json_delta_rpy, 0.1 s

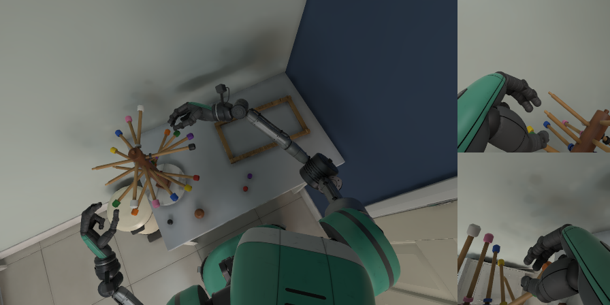R 607 61 275, -21 97 -9, 93 17 -33, 14, tips 15 32 125, 24 61 126, 6 61 125, -10 40 67, -21 39 59. L 432 345 281, 65 -75 14, -62 -63 -46, 36, tips 15 -22 124, 24 -72 125, 6 -72 125, -10 -40 66, -21 -39 60. Base. Camera 175 61 1079, 31 -14 -94, -43 -90 -1

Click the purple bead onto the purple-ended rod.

{"left": {"position": {"x": -17.1, "y": -2.5, "z": -11.9}, "rotation": {"roll": 0.4, "pitch": -2.8, "yaw": -2.9}, "grip": 0.31, "thumb": {"thumb_x": -0.2, "thumb_y": -3.3, "thumb_z": -0.3}, "index": {"index_x": 0.0, "index_y": 4.1, "index_z": 0.0}, "middle": {"middle_x": 0.0, "middle_y": 4.2, "middle_z": -0.1}}}
